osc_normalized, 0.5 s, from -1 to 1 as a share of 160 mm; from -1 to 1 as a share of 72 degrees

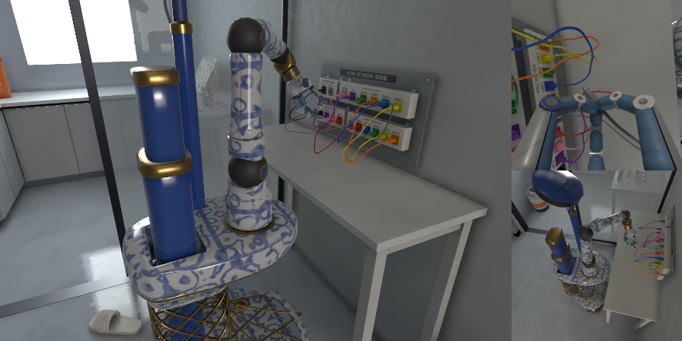R 386 161 185, 40 -37 -84, -62 56 -55, 1, tips 0 -6 130, 9 4 133, -9 4 133. Base. Camera -254 -765 443, 37 84 -39, 91 -41 -1

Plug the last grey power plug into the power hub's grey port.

[0.365, 0.693, 0.295, -0.034, -0.065, 0.375, 1.00, 0.000, 0.000, 0.000, 0.000, 0.000, 0.000, 0.000, 0.000, 0.000, 0.000, 0.000, 0.000]
